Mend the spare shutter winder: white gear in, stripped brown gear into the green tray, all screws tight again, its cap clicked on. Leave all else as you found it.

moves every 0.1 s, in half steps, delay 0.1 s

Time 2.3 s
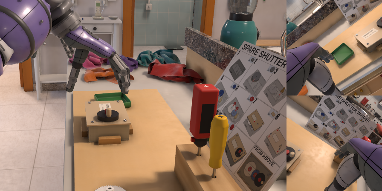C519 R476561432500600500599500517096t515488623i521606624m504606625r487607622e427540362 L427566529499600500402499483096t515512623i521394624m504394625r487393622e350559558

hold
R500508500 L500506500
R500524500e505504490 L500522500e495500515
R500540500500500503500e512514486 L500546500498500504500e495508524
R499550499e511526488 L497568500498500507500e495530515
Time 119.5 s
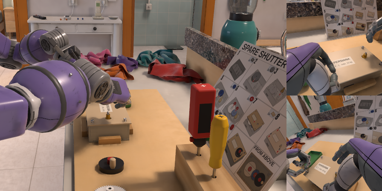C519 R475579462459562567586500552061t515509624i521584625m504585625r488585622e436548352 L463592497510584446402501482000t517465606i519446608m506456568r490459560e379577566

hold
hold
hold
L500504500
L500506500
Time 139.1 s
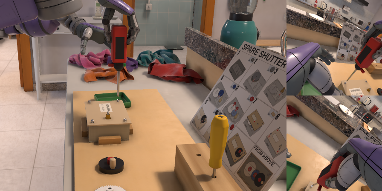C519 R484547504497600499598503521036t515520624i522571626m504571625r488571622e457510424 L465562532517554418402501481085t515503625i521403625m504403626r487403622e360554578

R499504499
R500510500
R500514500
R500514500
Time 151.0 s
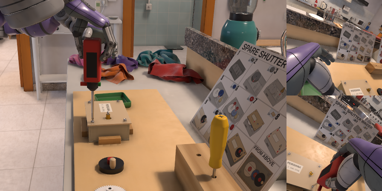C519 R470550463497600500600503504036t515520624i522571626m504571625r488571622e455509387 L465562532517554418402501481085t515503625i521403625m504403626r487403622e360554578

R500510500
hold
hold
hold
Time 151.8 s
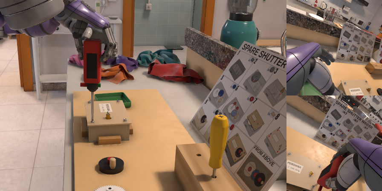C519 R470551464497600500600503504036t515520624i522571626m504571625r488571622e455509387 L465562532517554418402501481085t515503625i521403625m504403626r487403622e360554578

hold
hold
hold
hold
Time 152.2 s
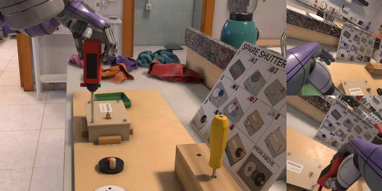C519 R470551464497600500600503504036t515520624i522571626m504571625r488571622e455509387 L465562532517554418402501481085t515503625i521403625m504403626r487403622e360554578

hold
hold
R500500500
R500492500
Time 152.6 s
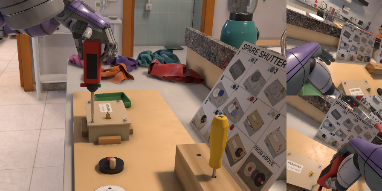C519 R470551464497600500600503504036t515520624i522571626m504571625r488571622e455509387 L465562532517554418402501481085t515503625i521403625m504403626r487403622e360554578

R500486500
R500480500
hold
R500492500
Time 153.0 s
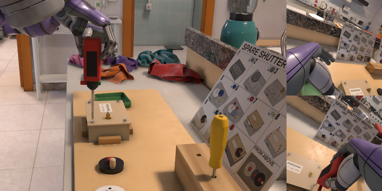C519 R470548464497600500600503504036t515520624i522571626m504571625r488571622e455508388 L465562532517554418402501481085t515503625i521403625m504403626r487403622e360554578

hold
hold
R516482515500496500500t504543482r500494499 L516492458500502500500
R538466533500494500500 L534482415500506500500
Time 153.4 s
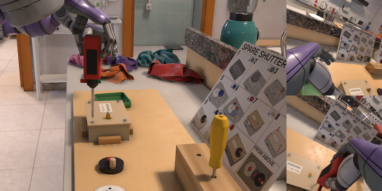C519 R470548464497600500600503504036t515520624i522571626m504571625r488571622e455507388 L465562531517554418402500480085t515503625i521403625m504403626r487403622e362554578

R558466550501490499500 L543478399500508500500
R567476556501488499500 L542478397500506500500
R546488539 L541478396500506500500
R516496515500498497500 L539478400500506500500
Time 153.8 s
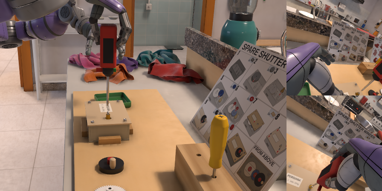C519 R481542473497600500599503511036t515520624i522571626m504571625r488571622e456506396 L473559513512554417401500485085t515503625i521403625m504403626r487403622e377560575

L533482405499504499500
R499498499 L525488415499502499500
L518494422
L513498434
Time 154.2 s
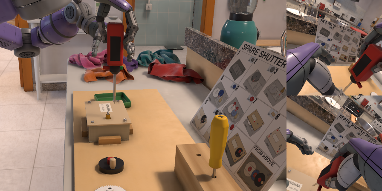C519 R483541475498600500599502512036t515520624i522571626m504571625r488571622e457506397 L480555493509554416401500489085t515503625i521403625m504403626r487403622e395566566

L506500459
hold
L500500500
hold
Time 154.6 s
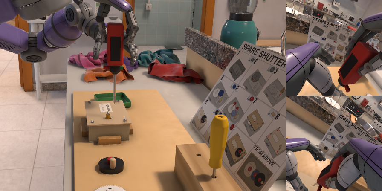C519 R483542475498600500599502512036t515520624i522571626m504571625r488571622e457506397 L482555483510554416401500489085t515503625i521403625m504403626r487403622e401568562

L500502497
L502510479
L508522461
L508526455
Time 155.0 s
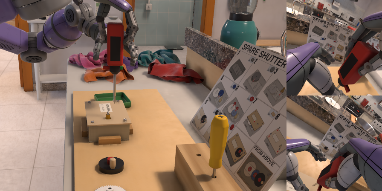C519 R483541475498600500599502512036t515520624i522571626m504571625r488571622e457507397 L482556481510554416401500489085t515503625i521403625m504403626r487403622e403570559

L510522464
L515514478
L523506493
L525500501
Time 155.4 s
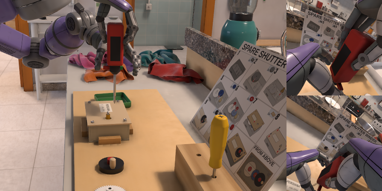C519 R483542475498600500599502512036t515520624i522571626m504571625r488571622e457507397 L485560475510554416401500489085t515503625i521403625m504403626r487403622e406572556

L524500503501500501500
L515500502
L504500502t501495501
L486498499
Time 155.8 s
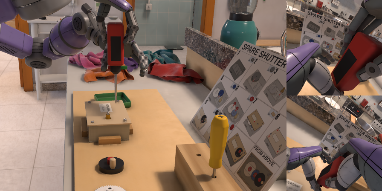C519 R483541475498600500599502512036t516520624i522571626m504571625r488571622e457506397 L489560475509554417401500489088t515506624i521403625m504403626r487403622e409571554

L474496502t501495501
L474488516
L480480532t500500499
L487472542t500501500
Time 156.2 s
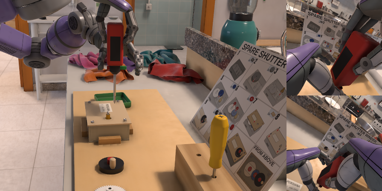C519 R483542475498600500599502512036t516520624i522571626m504571625r488571622e457507397 L485559476509554417401500489084t515502625i521403625m504403626r487403622e406571556

L492472542
L496482528
L498494510
hold
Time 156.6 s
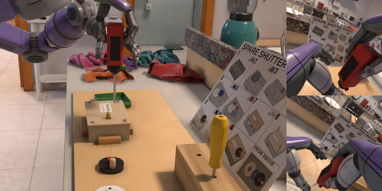C519 R483542475498600500599502512036t516520624i522571626m504571625r488571622e457507397 L483554484509554417401500489085t515503625i521403625m504403626r487403622e403568561

hold
R522508477500492500500 L485506538
R543518455500484500500 L472512577500496500500
R540526458499486501500 L464516592500494500500
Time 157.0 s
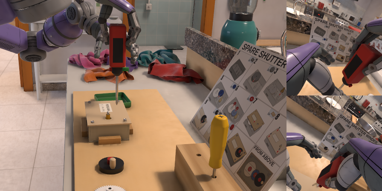C519 R486543472498600500599502516036t516520624i522571626m504571625r488571622e457507395 L481555489510554417401500488085t515503625i521403625m504403626r487403622e401568563

R521524478500492500500 L464516589500496500500e414472548
R507516493 L464516592500496500500e413466544
L464516595500496500500
L464516592500496500500
